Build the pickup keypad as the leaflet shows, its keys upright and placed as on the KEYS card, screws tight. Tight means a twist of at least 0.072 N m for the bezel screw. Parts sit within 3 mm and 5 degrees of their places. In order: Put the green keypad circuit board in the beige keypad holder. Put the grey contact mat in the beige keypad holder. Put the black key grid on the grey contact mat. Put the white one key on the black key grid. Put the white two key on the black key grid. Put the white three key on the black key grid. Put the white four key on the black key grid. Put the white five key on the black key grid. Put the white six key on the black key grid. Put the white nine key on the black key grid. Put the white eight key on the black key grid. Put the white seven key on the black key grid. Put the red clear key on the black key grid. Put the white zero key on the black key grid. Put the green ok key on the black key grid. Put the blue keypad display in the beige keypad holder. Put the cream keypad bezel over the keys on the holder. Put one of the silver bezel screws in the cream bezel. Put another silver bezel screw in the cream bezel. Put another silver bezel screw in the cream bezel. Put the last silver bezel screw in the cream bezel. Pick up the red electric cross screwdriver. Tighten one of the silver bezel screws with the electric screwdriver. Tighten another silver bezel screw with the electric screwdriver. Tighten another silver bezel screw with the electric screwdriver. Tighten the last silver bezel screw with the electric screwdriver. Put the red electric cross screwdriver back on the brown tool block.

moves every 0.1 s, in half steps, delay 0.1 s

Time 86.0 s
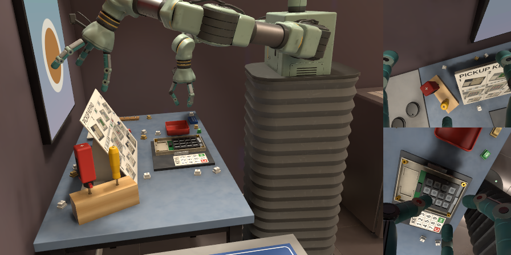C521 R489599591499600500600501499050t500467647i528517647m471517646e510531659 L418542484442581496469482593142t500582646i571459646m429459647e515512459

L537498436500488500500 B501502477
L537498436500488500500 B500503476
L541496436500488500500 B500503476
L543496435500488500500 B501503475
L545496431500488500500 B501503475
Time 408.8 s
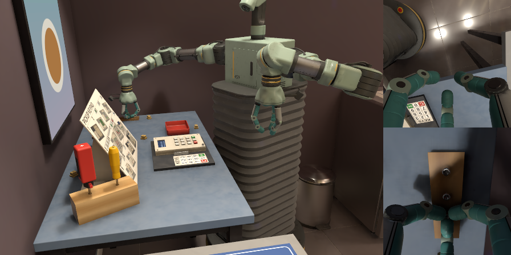C521 R409644678500600500544500590005t500489633i510505633m491505634e463567721 L560599504500600500541500409025t500520647i518490647m482490647e626560493

Ri498499498m503499498
R503498499
hold
hold
hold
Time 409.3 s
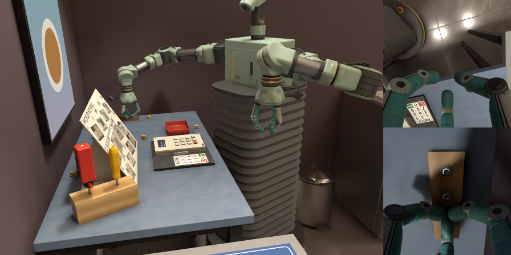C521 R409644678500600500544500590005t500489632i510505632m492505633e463567721 L559599504500600500541500409025t500520647i518490647m482490647e626560493

R502494501
R502480501
R504462498
R514454476
R528458449m502498498
R545470417
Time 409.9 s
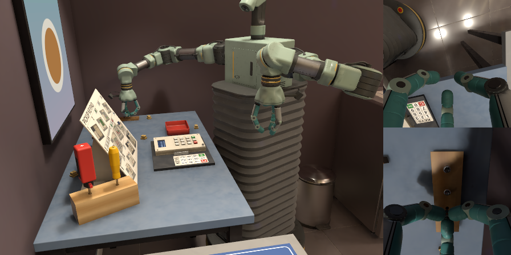C521 R410640677500600500544500590005t500489632i510505632m492505633e463566721 L559599504500600500541500409025t500520647i518490647m482490647e626560493

R557480393
R564486379
R567488374
R569490372
R569490375
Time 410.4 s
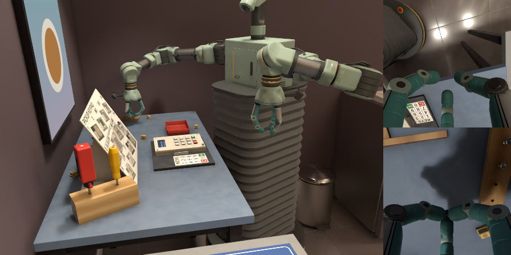C521 R420635656500600500544500590005t500489632i510505632m491505632e459566714 L559600504500600500541500409025t500520647i518490647m482490647e626560493

R569490375
R569490375498498499500
R569490372
R569490372
R567490374
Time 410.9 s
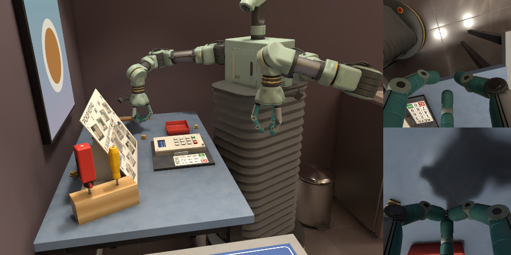C521 R433634629500600500544500590005t500489632i510505632m491505632e452568697 L560600504500600500541500409025t500520647i518490647m482490647e627560493

R567490374
R566490376
R566490376
R565490382
R558494394
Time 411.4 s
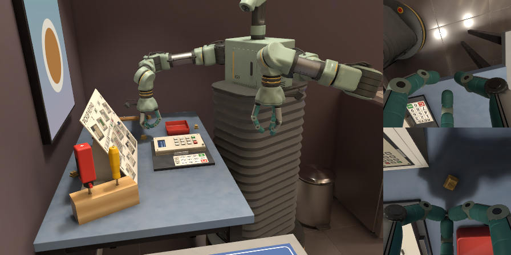C521 R447632602500600500543500590005t500489632i510505632m491505632e448569672 L560600504500600500541500409025t500520647i518490647m482490647e627560493

R543504423
R526516455
R512516482
hold
hold
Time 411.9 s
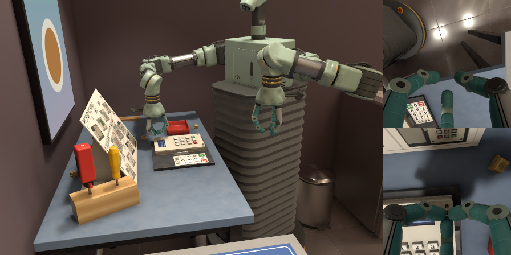C521 R455634586500600500543500590005t500489632i510505632m491505632e449571656 L560600503500600500541500409025t500520647i518490647m482490647e627560493

hold
hold
R501498503
hold
R499498504
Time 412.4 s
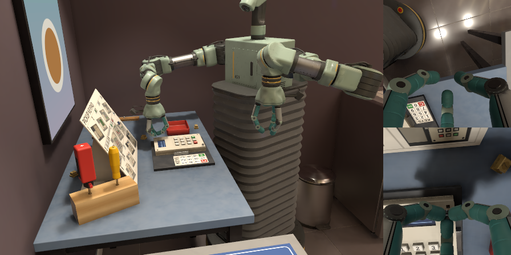C521 R455634586500600500543500590005t500489632i510505632m491505632e449571656 L560600504500600500541500409025t500520647i518490647m482490647e627560493

R498498506m502499499
hold
hold
hold
R501502503
R499504504501500498500
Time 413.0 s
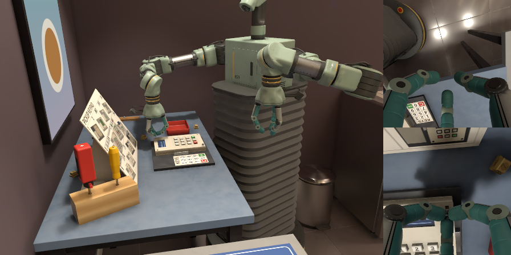C521 R455634586500600500543500590005t500489632i510505632m491505633e449572657 L560600504500600500541500409025t500520647i518490647m482490647e627560493

R499506504
R501506503
R502508504
R501508503
R501506503
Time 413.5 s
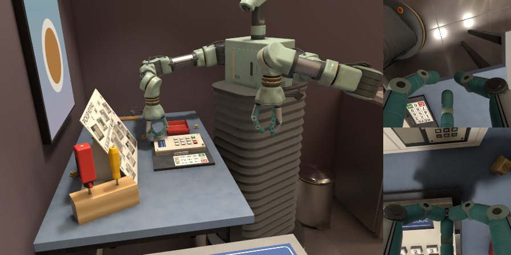C521 R455636586501600501543499590005t500489632i510505632m491505633e449573656 L560600504500600500541500409025t500520647i518490647m482490647e627560493

R499504502
R502502501
R503500499
R504500501
R505498503
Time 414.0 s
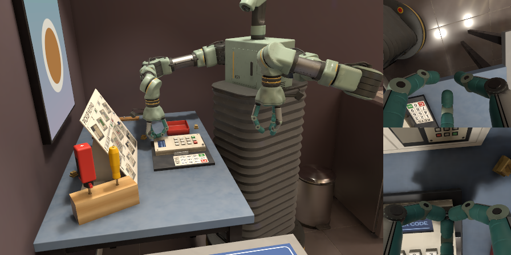C521 R455637586501600501543499590005t500489632i510505632m491505633e449573656 L560600504500600500541500409025t500520647i518490647m482490647e627560493

R503498507
R499498509
R498498506
R499500502
hold
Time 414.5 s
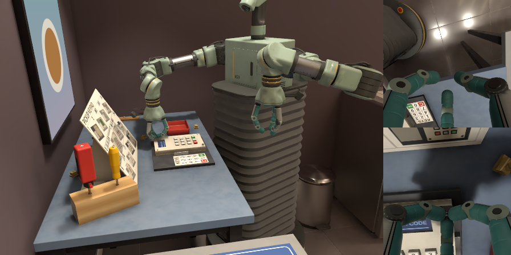C521 R455638587501600500543499590005t500489632i510505632m491505633e449573657 L560600504500600500541500409025t500520647i518490647m482490647e627560493

hold
hold
hold
Rt500501499i499499499m501499499
Rt500501500i499500500m501500500
Rt500498500i501501500m499501500
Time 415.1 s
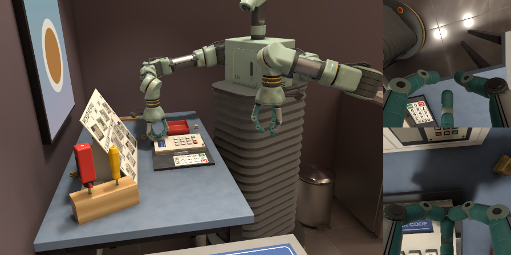C521 R455638586501600501543499590005t500489632i510505632m491505633e449574656 L560600504500600500541500409025t500520647i518490647m482490647e627560493

Rt500497500i503502500m497502500
Rt500495500i504502500m496502500
Rt500495500i505502500m494503500
hold
Ri502501500
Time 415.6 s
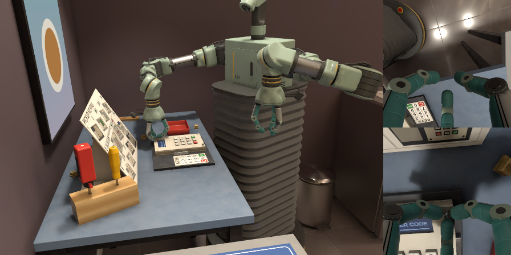C521 R455638586501600501543499590015t500484632i513508632m487507633e449574656 L560600504500600500541500409025t500520647i518490647m482490647e627560493

Ri501501500
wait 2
R501496503
R501494503
R501490503
R501486503
R501480503
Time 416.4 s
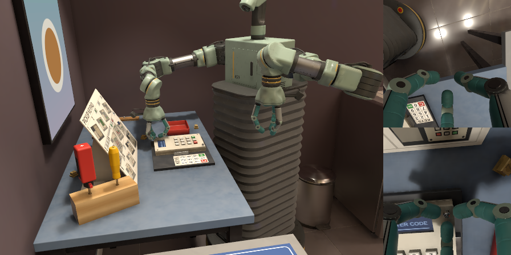C521 R455637586501600501543499590020t500482632i515509632m484509633e449573656 L560600504500600500541500409025t500520647i518490647m482490647e627560493

R501478503
R502480504
R502486504
hold
hold
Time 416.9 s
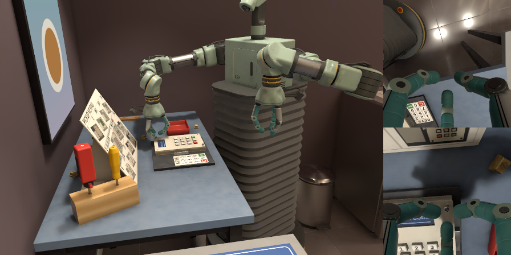C521 R455634586501600500543499590020t500482632i515509632m484509633e449571656 L560600504500600500541500409025t500520647i518490647m482490647e627560493

hold
R494492513m501500499
R485488526t500501500i499500500
R467490558m501500500
R451496585
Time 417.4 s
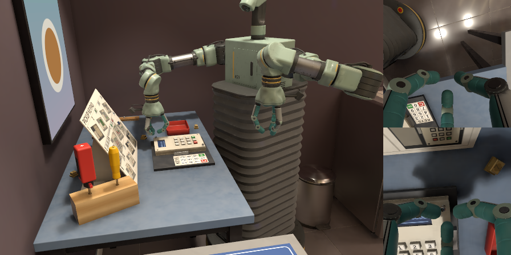C521 R453633588501600501544499590019t500482632i515509632m485509632e449570658 L560600503500600500541500409025t500520647i518490647m482490647e627560493

R436500611
R429502624
R427502627t500500501
R427504627
R427504627
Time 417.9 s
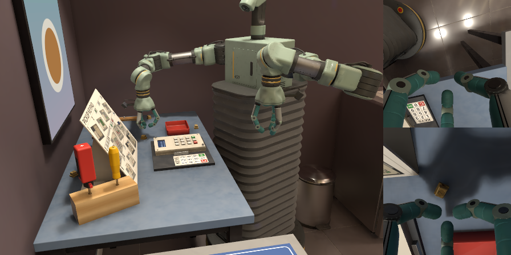C521 R440633611501600500543499590018t500483632i515509632m485509633e448568679 L560600504500600500541500409025t500520647i518490647m482490647e627560493

R427504627
R427504627
R424504628501502503500
R427504627
R427502627
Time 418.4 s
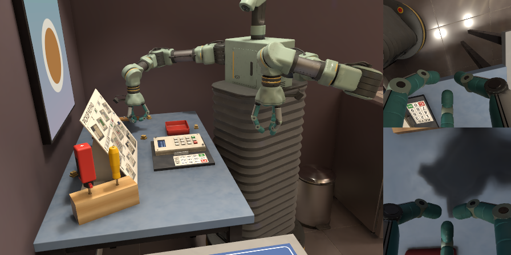C521 R425635638501600500544500590018t500483633i515509632m485509633e452566700 L560600504500600500541500409025t500520647i518490647m482490647e627560493

R427502627
R425502626
R425504626
R428504623
R441502607
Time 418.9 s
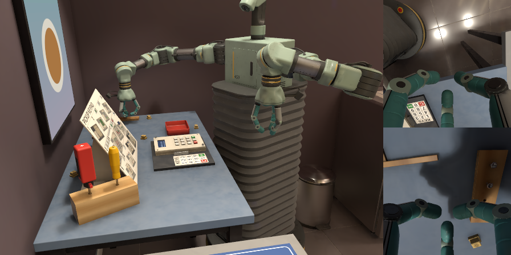C521 R409636664500600500544500590018t500483633i515509632m485509633e458565713 L560600504500600500541500409025t500520647i518490647m482490647e627560493

R455500583
R475500551
R489498524
hold
hold
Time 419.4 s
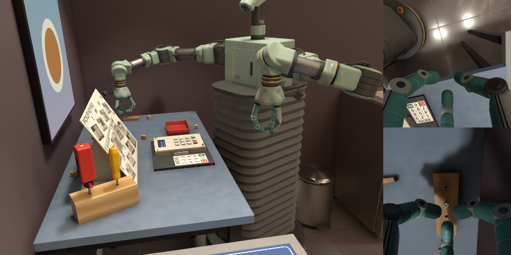C521 R402636678500600500544500590018t500483633i515509632m485509633e460565716 L559599504500600500541500409025t500520647i518490647m482490647e627560493

hold
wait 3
R502496497
hold
hold
hold
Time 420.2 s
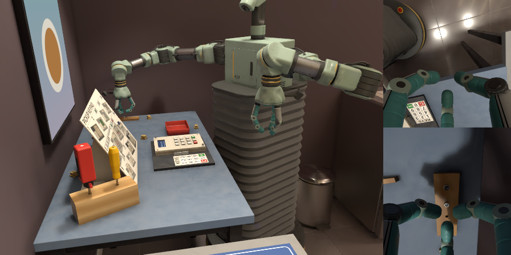C521 R402636677500600500544500590018t500483633i515509632m485509633e460565716 L559599504500600500541500409025t500520647i518490647m482490647e627560493

hold
R502514501
R500532500
R500542500
R502540501
R502524501
